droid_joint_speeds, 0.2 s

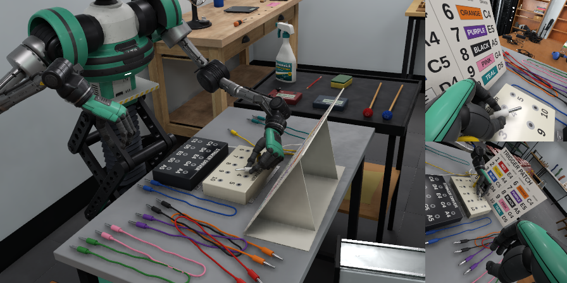R joints -12 62 29 130 85 -79 -15, 368 -299 1043, -1 0 -100, 74 67 0, 18, tips 15 30 124, 21 63 125, 4 63 125, -12 64 122, -27 66 109. L joints 38 12 -23 60 77 -65 -14, 547 25 858, -37 -64 -68, -87 50 0, 2, tips 16 -35 124, 16 -59 126, 7 -45 62, -10 -43 56, -22 -42 51. Torso joints 312. Base. Camera 1226 -907 1550, -59 67 -46, 77 63 -7

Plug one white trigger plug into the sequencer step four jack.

[0.00, 0.00, 0.01, 0.00, 0.00, 0.00, 0.00, 0.81, 0.000, 0.000, 0.000, 0.000, 0.000, 0.000, 0.000, 0.000, 0.000, 0.000, 0.000, 0.000, 0.000, 0.000, 0.000, 0.00, 0.00, 0.00, 0.01, 0.00, 0.00, 0.01, 1.00, 0.000, 0.000, 0.000, 0.004, 0.007, 0.003, 0.000, 0.000, 0.000, 0.000, 0.000, 0.000, 0.000, 0.000, 0.000, 0.000, 0.000, 0.000, 0.00]
